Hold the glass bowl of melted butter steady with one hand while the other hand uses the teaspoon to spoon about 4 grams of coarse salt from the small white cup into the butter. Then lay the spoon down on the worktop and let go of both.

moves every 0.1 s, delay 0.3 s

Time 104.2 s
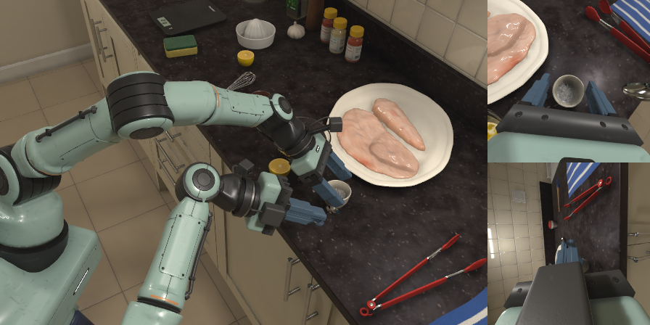C544 R537672387593538501464587467001e455672321 L555692423566571476465500406071e462616399

L479482566495485503500e495491525
L478486569495484503492e498494526
L476490570495484503500e499498527
L475493570494484503494e501501528
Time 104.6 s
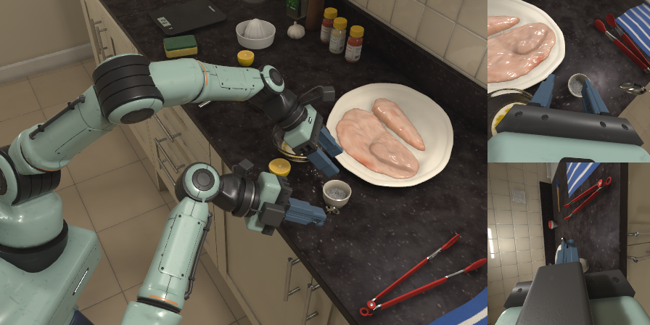C544 R537672387593538501464587467001e455672321 L551682435567571480475496403054e458611403

L475498570495484503500
L475500567495485503500
L479500557496487503500
L484501543497490502500
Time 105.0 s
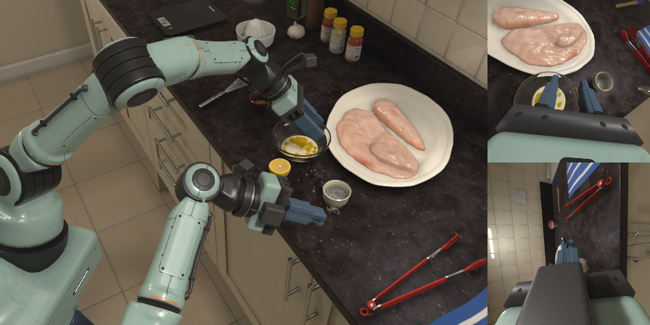C544 R537672387593538501464587467001e455672321 L544678457568573487492490401040e457610411

L491501526
L495501512499497501500
L498500504
hold
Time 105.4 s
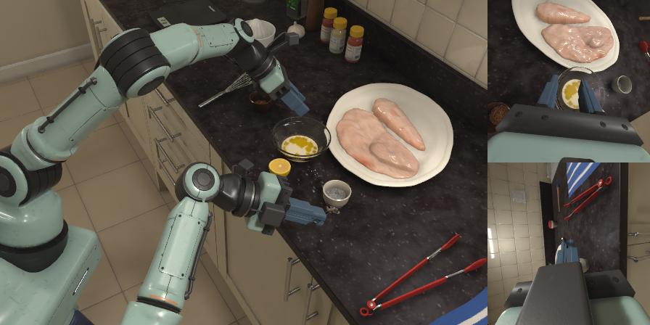C544 R537672387593538501464587467001e455672321 L537678476567574494507485401040e458612420

hold
hold
R502500507498499500500 L502505500500500500494
R504499515495498501500 L503511499500500500492
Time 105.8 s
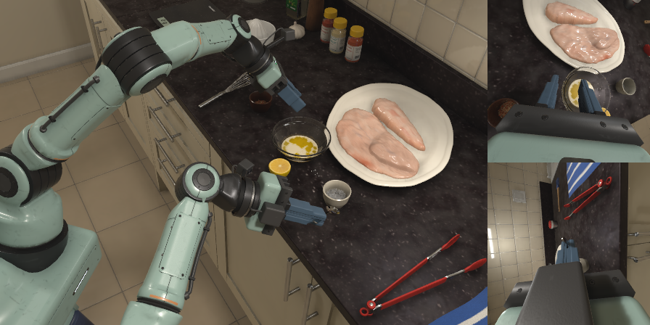C544 R537672387593538501464587467001e455672321 L535678479566575495510484402040e458612422

R508498529491497501500 L505519499
R511497541487496502500 L506525499e511512500
R513498549485495502500 L504526500e511513500
R514497552484494502500 L503524500
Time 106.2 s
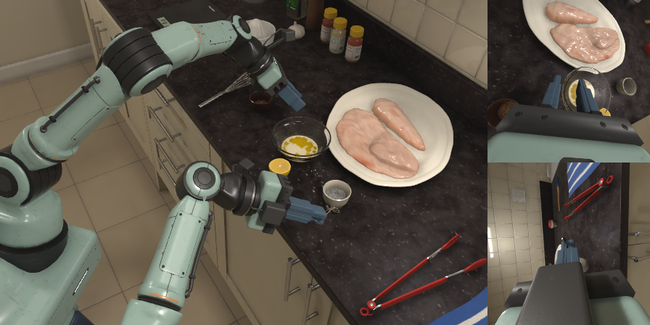C544 R538672389592538501465587465001e455671322 L536679479566575495510484402032e459613422

R512499544486495502500 L501519500
R508498535489495502500 L500513500500500499497
R504499521 L500507499500500500497
L500503500
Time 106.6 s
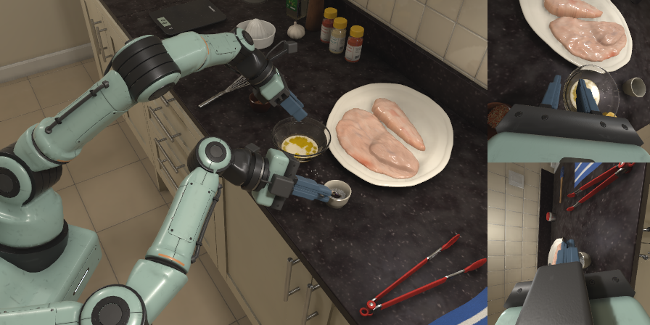C544 R542671402592540499465580451001e455665337 L537687479566575495510484402032e462616422

R501500503
hold
hold
L500500500500500500471
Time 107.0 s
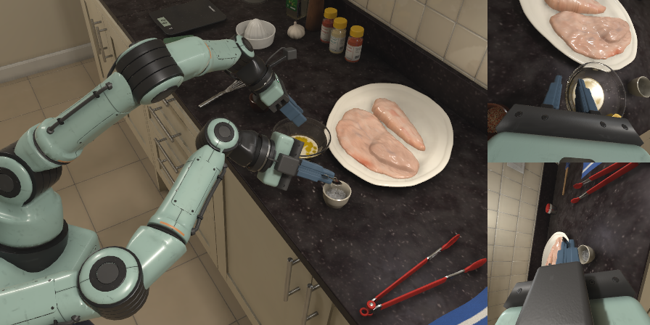C544 R544671411591542499465574442001e453661348 L537690479566575495510484402029e463618422

hold
hold
hold
hold
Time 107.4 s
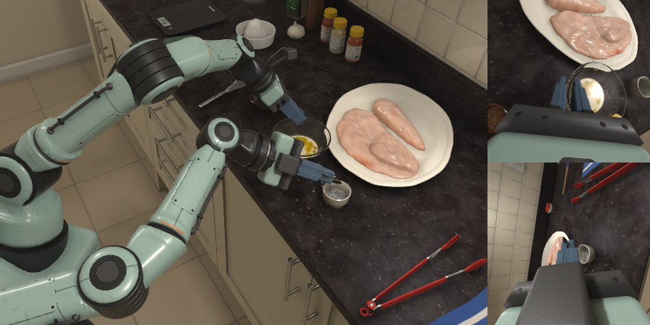C544 R544671411591542499465574442001e453661348 L537690479566575495510484402006e463618423

hold
hold
R501504501499500500500
R501509501
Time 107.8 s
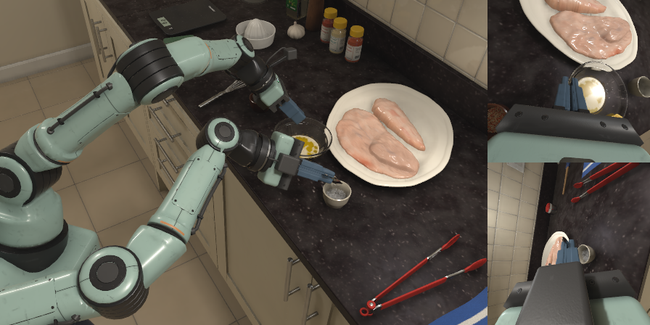C544 R544671411591542499465574442001e453661348 L537690479566575495510484402006e463618423

R501518502497500501500e499510505
R501525502496500502500e499513506
R501527501496500503500
R501525501497500502500
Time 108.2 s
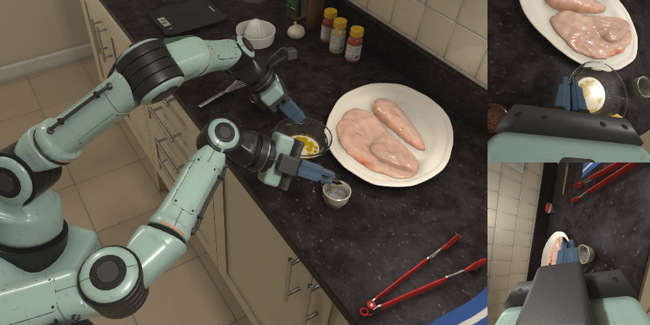C544 R544672411591542499465574442001e453661349 L537690479566575495510484402006e463618422

R500520500501500500500
R499518499505500497500
R498516497511500493500
R498514497515500491500
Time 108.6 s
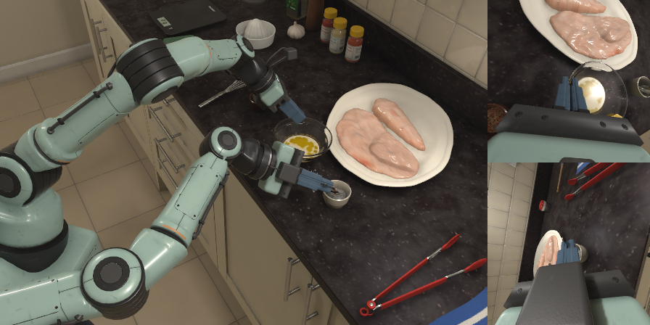C544 R544679412590544497464570439001e453665350 L537690479566575495510484402006e463618423

R499513498518500489500
R500513501518500490500
R501510501514500492500
R501506501509500495500
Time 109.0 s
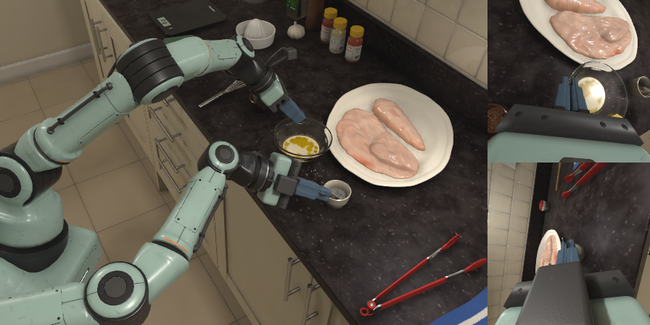C544 R544684411592539501468577445001e454670346 L537690479566575495510484402006e463618423

R500501500508500495500
R499498499509500495500e499513493
R499496498512500493500
R498494497514500491500e499512488
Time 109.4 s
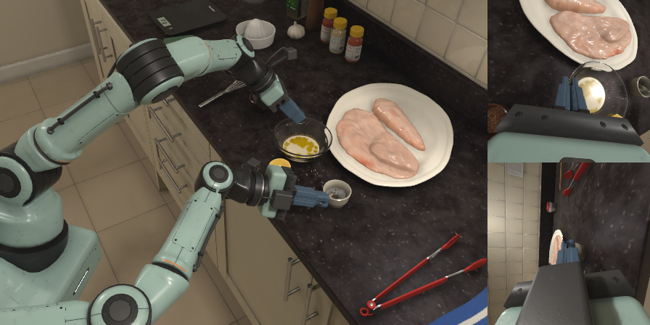C544 R544688411595529506476588459001e454677341 L537690479566575495510484402006e463618423

R497490495515500490500e501505484
R496487492515500491500e501503482
R495485492512500493500
R496488492508500495500
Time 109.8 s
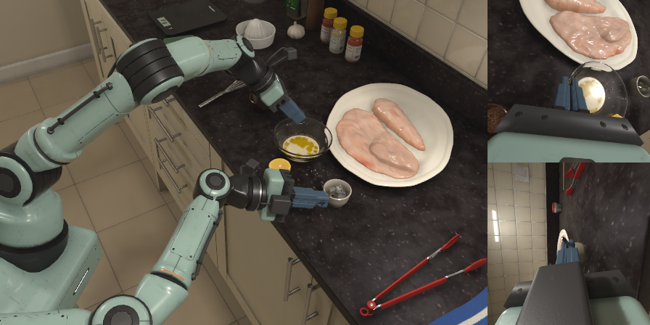C544 R544687411597522509482593469001e454681338 L537690479566575495510484402006e463618423

R497492495
hold
hold
hold
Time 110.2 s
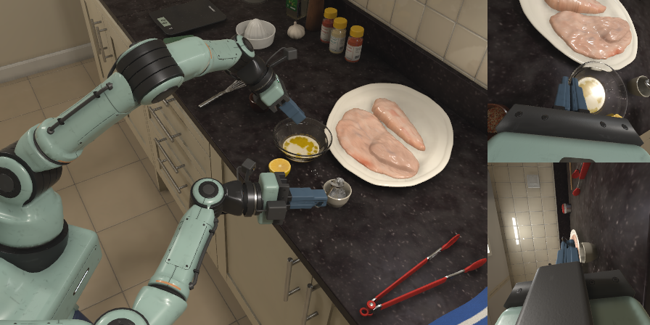C544 R542683408599512511490598483001e454681333 L537690479566575495510484402006e463618423

hold
hold
hold
hold
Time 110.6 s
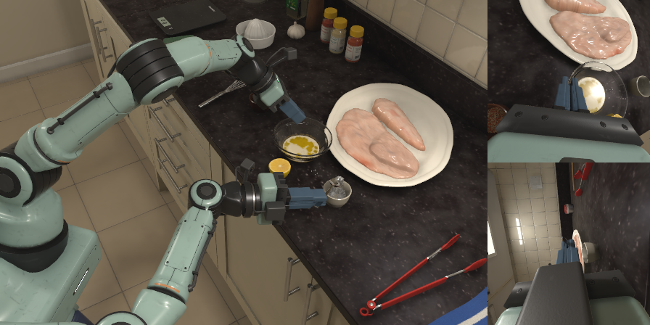C544 R542682408599510512492598484001e454682332 L537690479566575495510484402006e463618423

hold
R497498506
R493496512
R487493523500501500500
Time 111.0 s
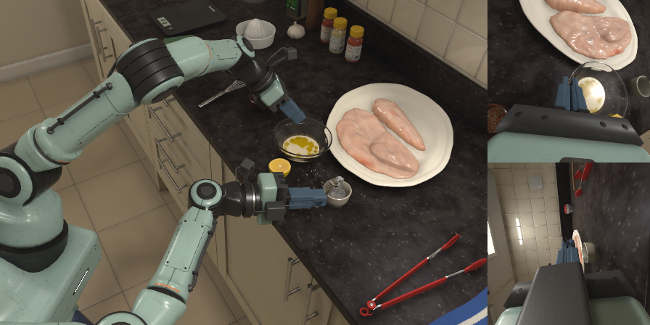C544 R542682408599510512492598484001e454682332 L537690479566575495510484402006e463618423

R482491532500502500500
R479489538499503501500
R477488541497503501500
R478489541493502502500
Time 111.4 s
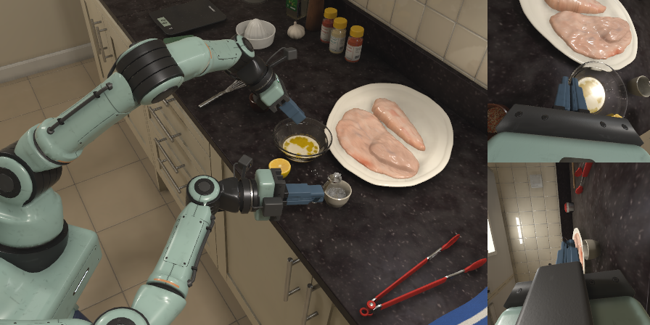C544 R540681410599510511492598484001e454681335 L537690479566575495510484402006e463618423

R479490542490501503500
R482490541486500503500
R484491539484498503500
R488492533482496502500e489485531
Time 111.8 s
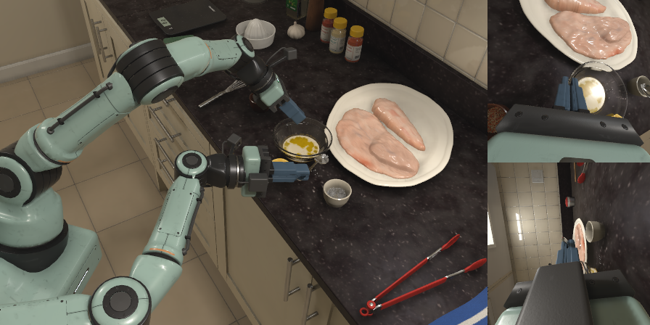C544 R534677423599512508490598482001e453677347 L537690479566575495510484402006e463618423

R492493526482494502500
R497493519481491501500
R501493515480489500500
R504494512479488500500
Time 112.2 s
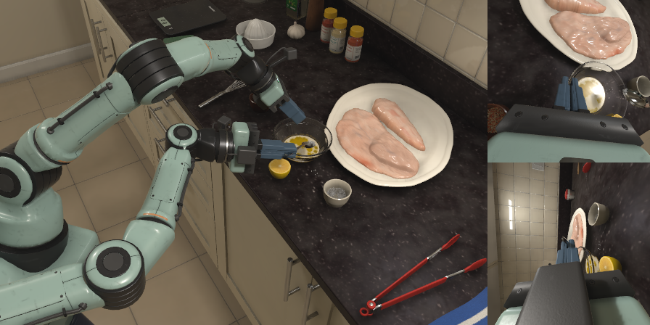C544 R529674435598516507487593466001e449671359 L537690479566575495510484402006e463618423

R505494512479488499500
R504495512479488500500
R504495513479487499500
R503496514479487500500
